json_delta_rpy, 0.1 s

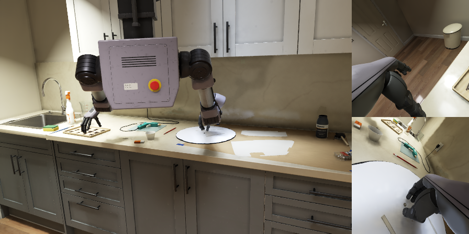R 636 -292 41, 4 -1 -100, 72 69 2, 23, tips 15 28 124, 22 66 125, 5 66 125, -11 40 66, -27 38 59. L 582 424 92, 8 0 -100, 71 -70 6, 96, tips 15 12 123, 26 -105 124, 5 -106 125, -16 -106 122, -40 -102 103. Base. Camera -1107 -146 536, 97 2 -23, 1 -100 -5

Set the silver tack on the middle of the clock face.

{"right": {"position": {"x": -4.5, "y": 0.0, "z": 11.8}, "rotation": {"roll": -0.3, "pitch": -3.5, "yaw": 0.3}, "grip": 0.25}}
